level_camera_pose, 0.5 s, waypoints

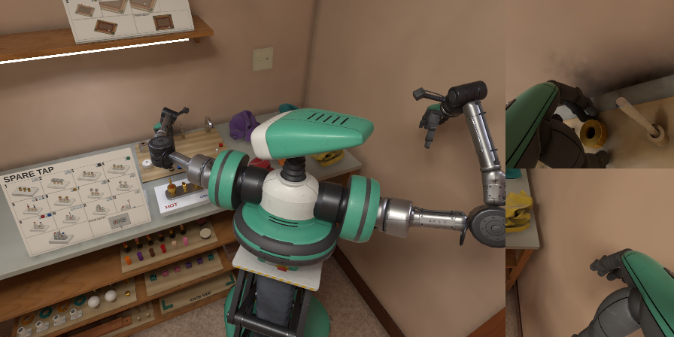R 558 533 782, 0 100 0, 31 0 95, 96, tips 15 -12 123, 21 106 124, 4 106 125, -13 107 122, -28 104 102. L -449 896 1275, 0 100 0, 70 0 -71, 47, tips 15 -16 124, 24 -78 126, 7 -78 125, -10 -41 66, -21 -39 60. Base. Camera 920, 0 66 75, 100 0 0
R640633445500600500531500595096t500500500i500500500m500500500r500500500l500500500 L388724569500600500570500429047t500500500i500500500m500500500r500500500l500500500 B500500500

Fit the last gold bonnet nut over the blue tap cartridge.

L388725569500600500570500429038t500495500i500501500m500504500
